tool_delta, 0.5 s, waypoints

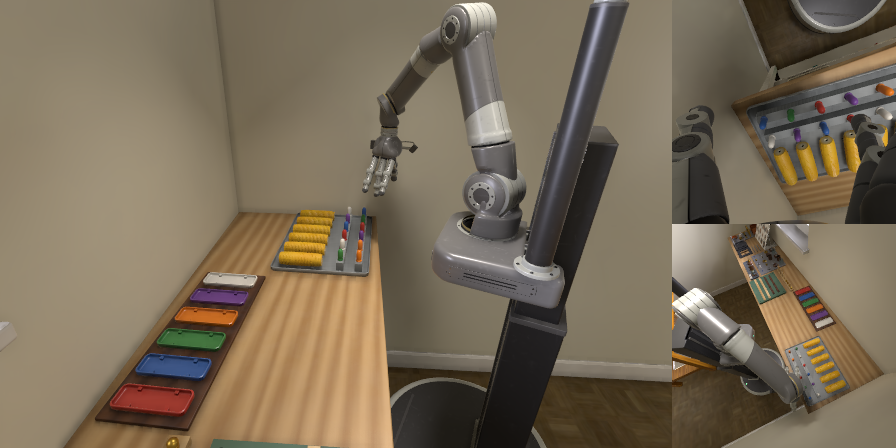R 185 454 1296, 0 100 0, -45 0 -89, 152, tips 0 -93 176, 30 124 158, 0 90 178, -30 124 158. Base. Camera 660, 0 43 90, 100 -1 0

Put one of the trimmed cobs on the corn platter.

R457531501502497528500t500502500i500501499m500499500r500501499 B500500500
